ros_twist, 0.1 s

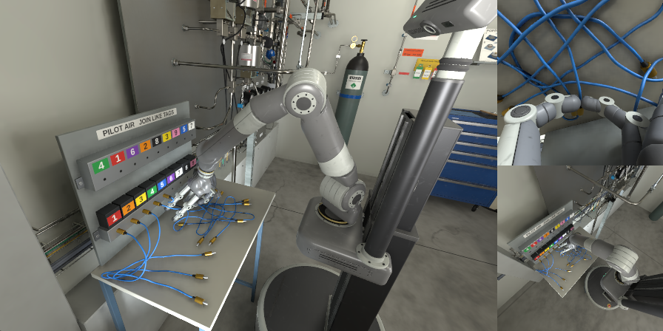R 600 117 759, 28 -3 -96, 33 94 6, 0, tips 0 -12 159, 30 125 157, 0 11 161, -30 125 157. Camera 97 750 1353, 36 -82 -45, -90 -43 6

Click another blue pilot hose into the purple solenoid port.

twist: {linear: {x: -0.004, y: 0.001, z: 0.008}, angular: {x: 0.00, y: 0.00, z: 0.00}}
gripper: {position: 0.000}
thumb: {thumb_x: 0.000, thumb_y: 0.028, thumb_z: -0.017}
index: {index_x: 0.000, index_y: -0.028, index_z: 0.028}
middle: {middle_x: 0.000, middle_y: -0.046, middle_z: -0.031}
ring: {ring_x: 0.000, ring_y: -0.025, ring_z: 0.024}
